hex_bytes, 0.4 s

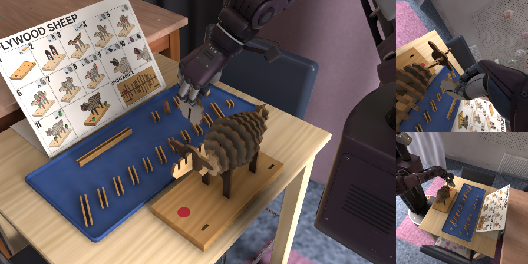R -3 454 633, -21 94 28, -70 5 -71, 2, tips 14 33 104, 17 48 104, 3 46 101, -8 34 55, -18 33 50. Base. Camera 712, 0 65 76, 100 0 0

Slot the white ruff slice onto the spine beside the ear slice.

A249E36237C57FD6E7FFF800800800800800800800800800800800800800800800800800800
